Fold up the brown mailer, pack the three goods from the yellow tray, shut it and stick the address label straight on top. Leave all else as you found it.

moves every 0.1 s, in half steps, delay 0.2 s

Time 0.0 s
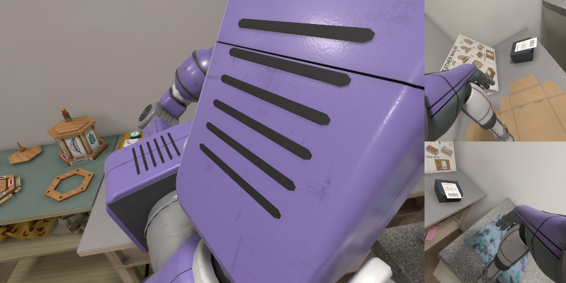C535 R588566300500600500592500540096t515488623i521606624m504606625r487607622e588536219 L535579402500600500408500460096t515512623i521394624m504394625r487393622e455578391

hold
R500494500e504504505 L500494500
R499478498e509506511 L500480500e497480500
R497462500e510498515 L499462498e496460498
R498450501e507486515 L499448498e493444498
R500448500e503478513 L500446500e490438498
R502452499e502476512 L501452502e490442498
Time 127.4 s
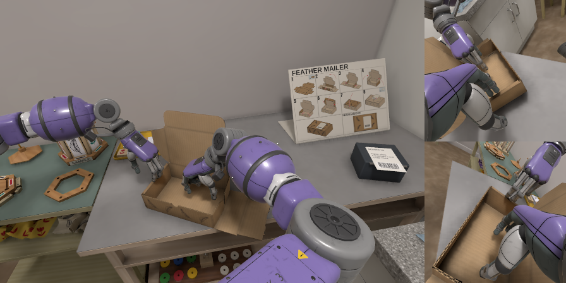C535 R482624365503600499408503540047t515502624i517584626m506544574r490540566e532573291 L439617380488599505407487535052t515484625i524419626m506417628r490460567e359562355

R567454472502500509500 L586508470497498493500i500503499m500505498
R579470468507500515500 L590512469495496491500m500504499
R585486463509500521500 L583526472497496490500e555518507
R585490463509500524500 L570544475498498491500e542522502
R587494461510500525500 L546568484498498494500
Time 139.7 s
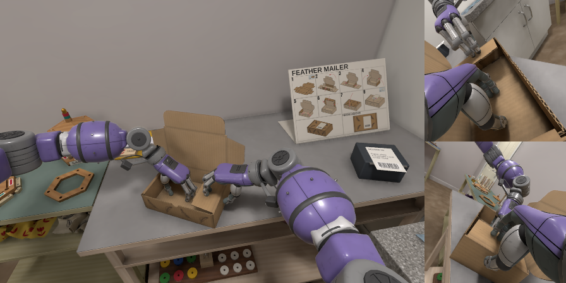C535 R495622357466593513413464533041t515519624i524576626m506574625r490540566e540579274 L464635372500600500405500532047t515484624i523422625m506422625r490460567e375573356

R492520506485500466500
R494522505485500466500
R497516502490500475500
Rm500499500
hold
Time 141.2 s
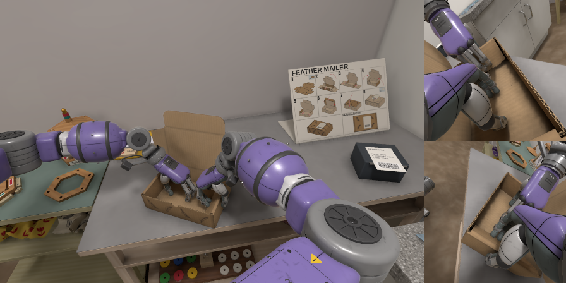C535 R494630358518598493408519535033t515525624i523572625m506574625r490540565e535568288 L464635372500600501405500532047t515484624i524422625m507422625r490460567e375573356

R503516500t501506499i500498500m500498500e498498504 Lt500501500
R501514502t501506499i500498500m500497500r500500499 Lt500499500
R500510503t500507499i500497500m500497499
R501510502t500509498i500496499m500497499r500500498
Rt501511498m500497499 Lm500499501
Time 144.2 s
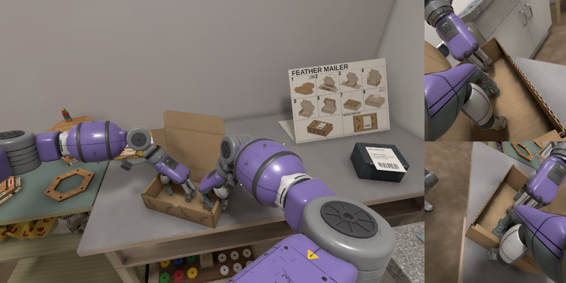C535 R496633357522597492409523535009t515535622i522559624m506559622r490544556e535568289 L464635372500600501405500532046t515484625i524422625m506422625r490460567e375573356

hold
Lt500501500
hold
R495504504502500506500t502522491i500494498m500497499 Lt500501501
R498500504506500513500t502519493i500496498m500499499
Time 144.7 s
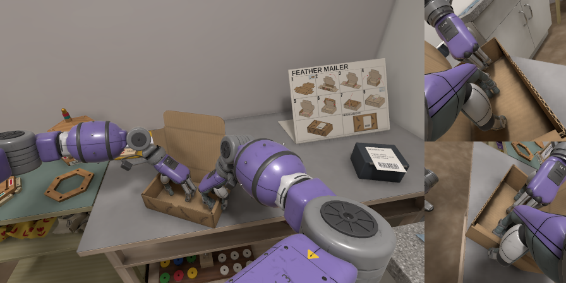C535 R496633357522597492409524535007t515535622i522558624m506558622r490544555e535568289 L464635372500600501405500532045t515483624i524423625m506423625r490460567e375573356

R498498504507500518500t501517495i500497499
R498500504504500515500t501515495i500498499m500501500
Rt500514495i500499499
Rm500501501 Lt500501500
Ri499500500m500499500
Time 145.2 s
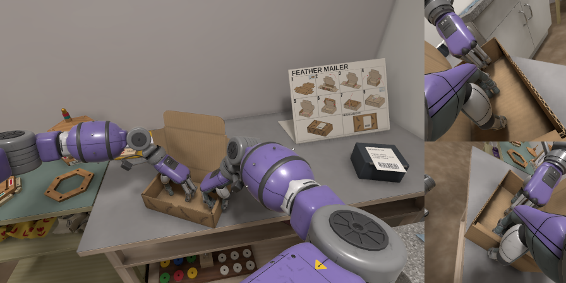C535 R496632357515599495408515535008t515535623i523558624m506559622r490544555e537569286 L464635372500600501405500532046t515483624i524422625m506422625r490460567e375573356

R495502504501502504500t501520492i499497499m500496498 Lt501501500i499503500
R498500504502502509500t502527488i499493498m500493497 Lm501498501
R500500503503500510500
R500500503504500512500t503530486i499491497m500492497 Lt501502500
R501500502504502512500
R501498502504502515500t503531486m499493497
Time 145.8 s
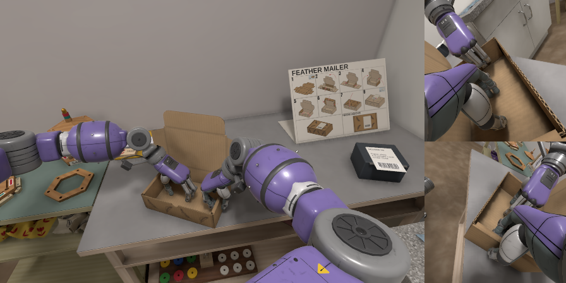C535 R496632357511599496407512535007t515535623i523557623m506557622r490544556e537570285 L464635372500600501405500532046t515483624i524422625m506422625r490460567e375573356

R502500503503502513500i499493498
R502500503 Li499503501
hold
Ri499493497m500493496
Lt500499500m500498501
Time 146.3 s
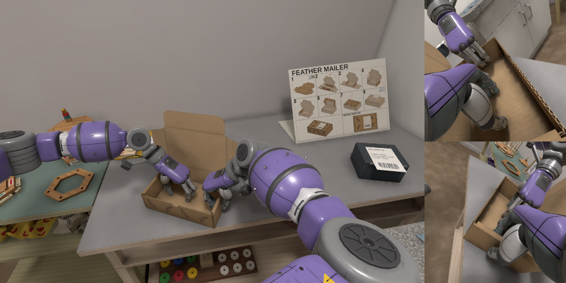C535 R496632357505600499406505535006t515535623i523556624m506556622r490544556e538572283 L464635372500600501405500532048t516485624i524422626m507422625r490460567e375573356

R500504503498502501500 Li500503500
R500506503495502494500
R499510506492502486500
R499514506491502482500
R499514506493502485500m499492496 Lt499499500
R498514504495500491500t502529486
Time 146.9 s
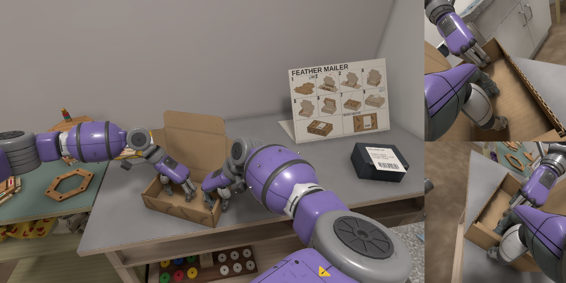C535 R496632357512599496407513535005t515536623i523556624m506556622r490544555e537570285 L464635372500600501405500532047t516485624i523422625m507422625r490460567e375573356

Lm500499501
hold
R501512504
R501510504501500504500t501518493i499496499m500495498
R502508503504500515500t500503499i500499500m500499500
R504504502505500519500t500499500i500501500m500501500 Li501503500
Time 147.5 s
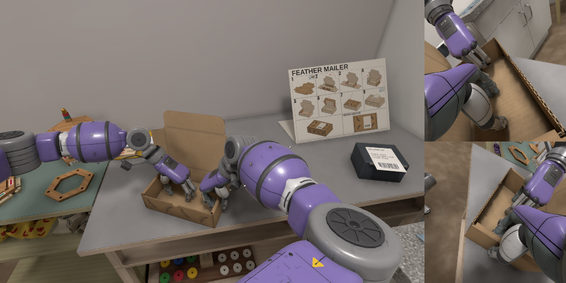C535 R496632357518598494408519535005t515536623i523556623m505556622r490543555e536569287 L464635372500600501405500532047t515484624i523422625m507422625r490460567e375573356

R505504503504500512500t500499500i500502500m500502500
Rt500500499i500503500m500503500
R502506503500502503500t500499499i500503500m500504500 Lm499499501
Rt499492500i501509501m500509502r500499502
R504506502t499484501i501515502m500516503r500497507
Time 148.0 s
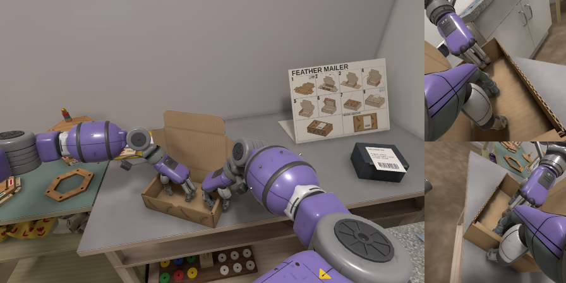C535 R496632357509600498407510535011t516532624i523558624m506558622r490544555e537571284 L464635372500600501405500532047t515484624i524422625m507422625r490460567e375573356

Rt499483501i501516502m500517503r500498506 Lt499500500
Rt500490500m501510501r500498510
Rt500497500i500505500r500499509
Rm500501500r500499509
Rr500500509
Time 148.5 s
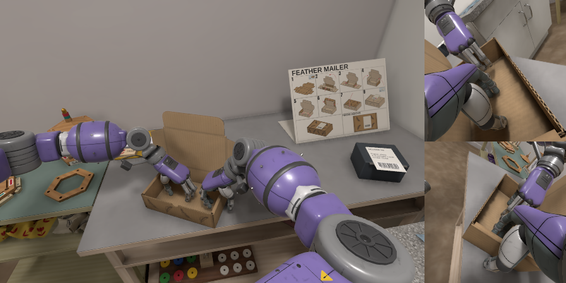C535 R496631357508600498407508536046t515515624i524576626m506577625r490540560e537571284 L464635372500600501405500532047t515484624i524422625m507422625r490460567e375573356

Rr500500510 Lm499500501
Rr500501510
Rr500502510 Lt500501500
hold
Rr499503509
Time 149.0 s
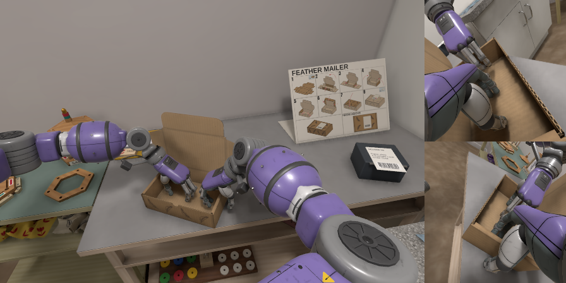C535 R496631357508600499407508536047t515515624i524577626m506577625r490539565e538571283 L464635372500600501405500532047t515484624i523422625m506422625r490460567e375573356

hold
hold
Li501503501
R500516500
R501496502493498498500r500502507e498488510
R504468502492498496500
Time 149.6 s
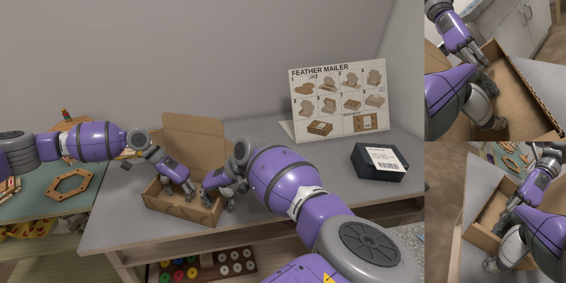C535 R496630357508600499407508537047t515515624i524577626m506577625r490539567e538571283 L464635372500600501405500532047t515484624i523423625m506422625r490460567e375573356

R505442503493498495500r500502505 Lt500499500m499499501
R507428505495498494500r500500496 Li501502500
R522444498r500499494
R538472490498500497500r500499494
R537500488
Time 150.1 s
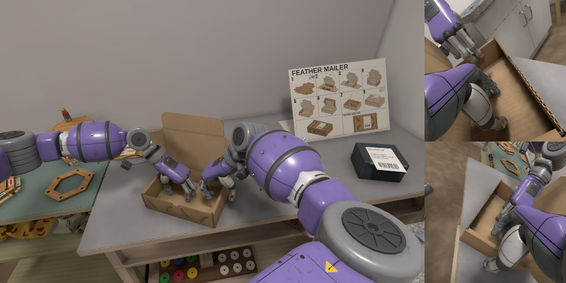C535 R498620357512599496407512535047t515515624i524577626m506577625r490542573e538565285 L464635372500600500405500532047t515484624i524423626m506422626r490460567e375574356

R517520496r500499498e504500492 Lm500499501
R506528501 Li500502500
R503526500
R507532499 Lt500501500
R509540498i500503501 Lm501500500
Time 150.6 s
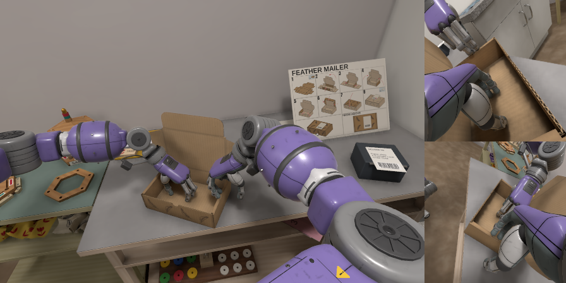C535 R503619356513599496407513535046t515515624i524576625m506577625r490540566e540564282 L464635372500600501405500532047t515484624i524422625m506422625r490460567e375573356

R509540498m501501501
hold
Ri499505502m501503502 Lm501500501
Ri499506502
Ri499507502m500504502 Li500504500
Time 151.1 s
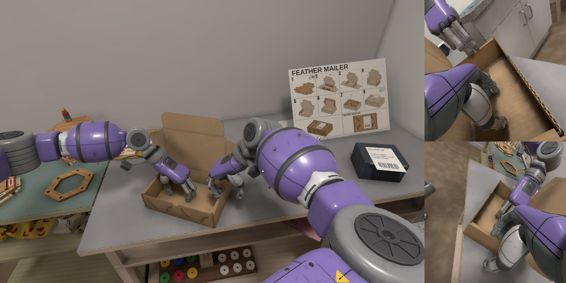C535 R503619356510599497407510535044t515515624i524574624m506576624r490540566e540565282 L464635372500600501405500532047t515484624i524422625m506422625r490460567e375573356

Ri499508502
Rt500502500i499503501m500501501 L493524501t500499500m500501500
R509524498t500505500i500497501m500496501 L493496501t500495500i500505500m500505500
R507504499t500505500 L493456501
R501488502499502498500t500505500i500496501 L498418501t500496500i500505500m500505500
R494476505502502506500t500504500m500497500 L498400501t500496500i500504500m500504500e495446509
R486476508507502515500t501506499i499496499m500497499 L475420510499500496500i500501500m500502500r500500499e468462502
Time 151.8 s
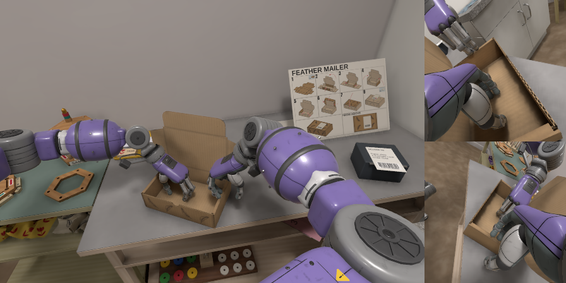C535 R503619356511599496407512535038t515519624i524572625m506573625r490540566e540565282 L462632372498600501405497532040t515481624i524426625m506426625r490460567e374572357

R483488511509504518500t501500500i500499500m500498500 L443448522497500490500t501484497i499508499m500508498r500500498e441482493
R484498512508504519500t500503500i500498500m500498500 L419478534493500485500t500499500i499500500m500501500r500499500e421504484
R484500512508504519500t500509498i499495499m500495499r500501498 L413494536493500485500i500500501
R491502507506502513500t499500500i500501500m501500500r500501500 L436504526494498489500r500500501
Rm500502500r500500501 L473502511i501500500
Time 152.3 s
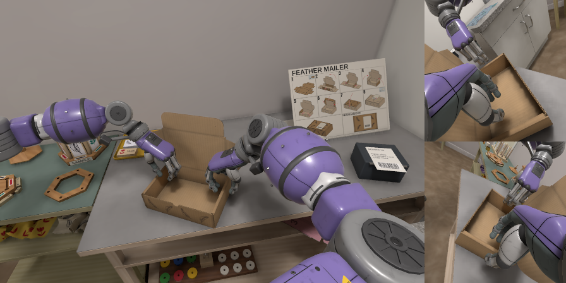C535 R500615358498600501407498538031t515524624i524569626m506570625r490540566e540566280 L453615376503600500406503533022t516470623i523432625m506433624r490460565e363564356

R500500500501500502500t500495501
Ri500501500
L500502500
hold
R499502498 L499502498
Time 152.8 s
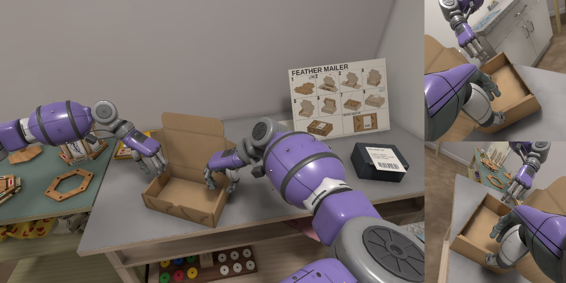C535 R498615359492600504408491539031t515524624i524570625m506570625r490540566e540568280 L445615379508600497406509532031t515476624i524430625m506430625r490460566e357566354

hold
R499500498
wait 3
R500524500 L500524500
R500548500e497514500 L500546500500502500500
R500562500 L501560502
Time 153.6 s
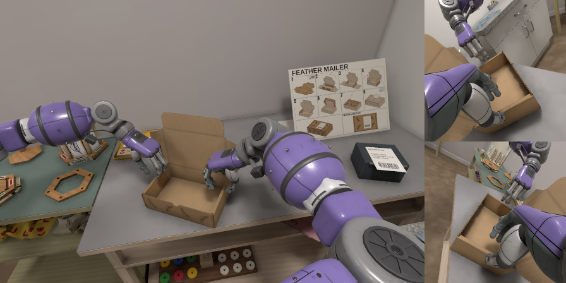C535 R498615359492600504408491539031t515524624i524570625m506570625r490540566e541568279 L445615379508600497406509532031t515476624i524430625m506430625r490460566e356566354

R500556500 L501556502
R500536500 L498536501
L500514500
hold
hold
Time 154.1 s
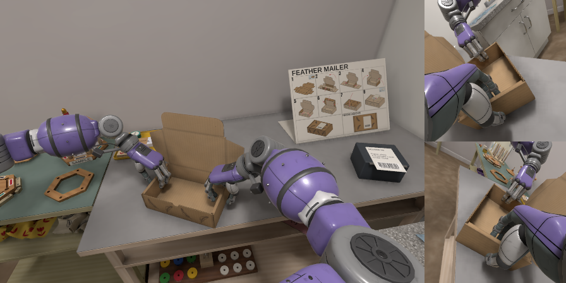C535 R498627359492600503408491539031t515524624i524570625m506570625r490540566e539572280 L445627379508600497406509532031t515476624i524430625m506430625r490460566e358572353

hold
hold
L500498500
R503500500 L500496500
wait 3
Rt500504500i500495500m500496500 Lt500495500i500505500m500505500
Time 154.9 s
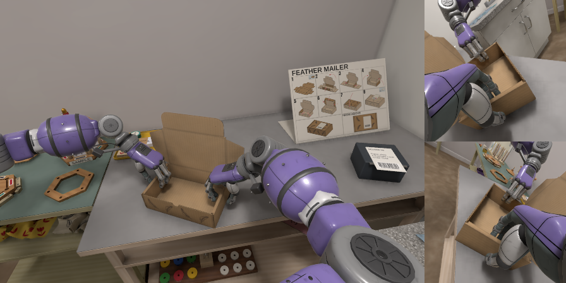C535 R498627359492600504408491539031t515524624i524570625m506570625r490540566e539572280 L445627379508600497406509532031t515476624i524430625m506430625r490460566e358572353

hold
Rt500504500i500495500m500496500 Lt500495500i500505500m500505500
Rt500504500i500495500m500496500 Lt500496500i500505500m500505500
Ri500495500m500496500 Lt500496500i500505500m500505500
Rt500503500i500495500m500496500 Lt500496500i500505500m500505500
Rt500503500i500495500m500496500 Lt500496500i500505500m500505500
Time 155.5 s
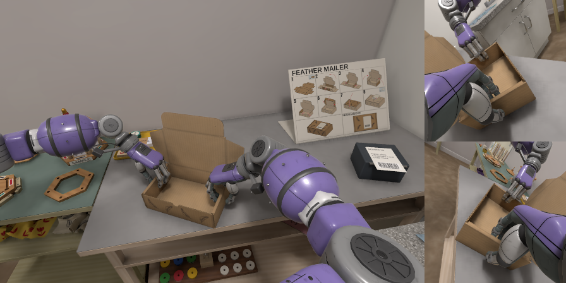C535 R498627359492600504408491539020t515529624i524564625m506565625r490540566e539572280 L445627379508600497406509532019t515470624i524437625m506436625r490460566e358572353

Rt500503500i500495500m500496500 Lt500496500i500505500m500505500
Rt500504500i500499499m500496500 Lt500496500i500506500m500503500
R500500500t500504500i500500499m500495500 Lt500495500i499501500m500500499
Rt500504500m500501500 Lt500494498i498504498m500504498r500500499
Rt500504500 L500502500t501487495i498508497m500508497r500500497
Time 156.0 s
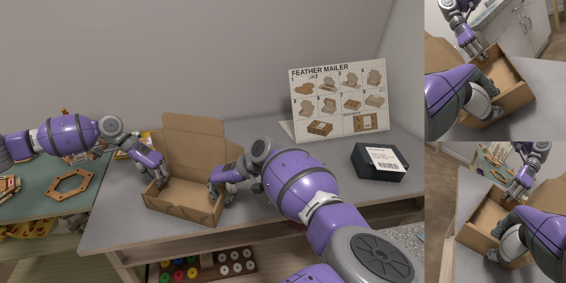C535 R498627359492600504408491539010t515534624i524558626m506560625r490540566e539572280 L445627379508600497406509532008t515465625i525443626m506442626r490460566e358572353

Rt500503499i499499500m500497499 Lt502481492i498511495m499511495
Rt501509497i499494499m500491497r500500497 Lr500500497
Rt501516494i498490497m500488495 Li498510496r500500497
Rt502517493m499489495r500500497 Lt502481493m500510496r500500497
Rt502518493i498491496m499489495r500500497 Lr500500497
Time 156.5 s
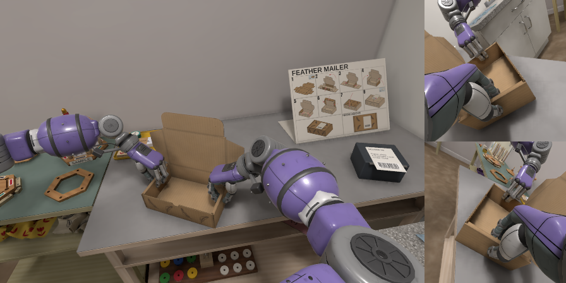C535 R498627359492600504408491539006t515537624i524559625m506559626r490540566e539572280 L445627379508600497406509532004t515463624i524444625m506444625r490460563e358572353

Rr500500497
Rr500500497 Lr500499497
Rr500501497
hold
Ri499492497r500501497 Lr500499499
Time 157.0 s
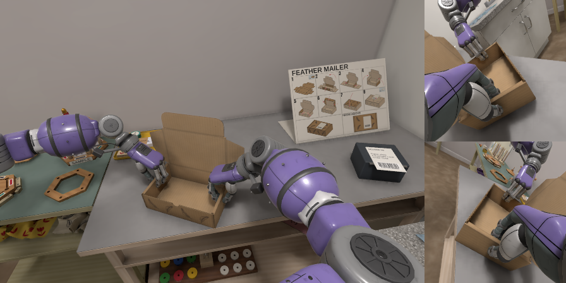C535 R498627359492600504408491538004t515538624i523557625m507557625r490540560e539572280 L445627379508600497406509532004t515463624i524444625m507444625r490460559e358572353

hold
hold
Rr500501499 Lr500499499
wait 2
B504498498
B515495494
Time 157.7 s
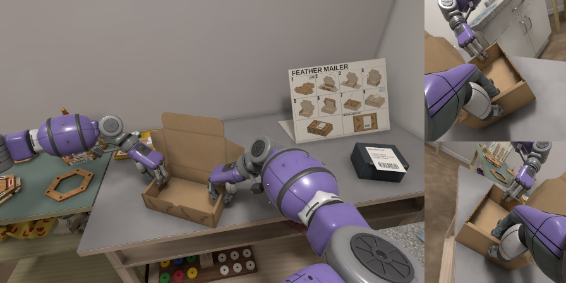C535 R498627359492600504408491538004t515538624i524557625m507557625r490542556e539572280 L445627379508600497406509532004t515463624i524444625m507444625r490457556e358572353

B530489489
B544485485
B552482483
B552481482
B545483484
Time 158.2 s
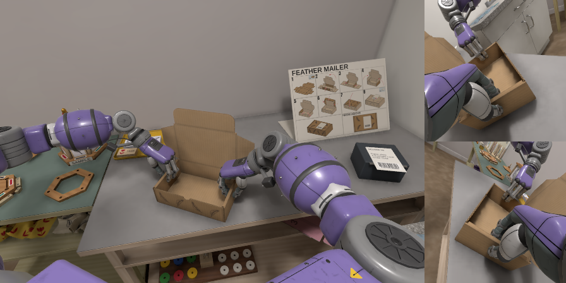C535 R508627365492600504409492541004t515538624i524557625m507558625r490542556e548572285 L456627387508600497407509535004t515463624i524444625m507444625r490457556e368572363

B532489489
B516495495
hold
hold
hold
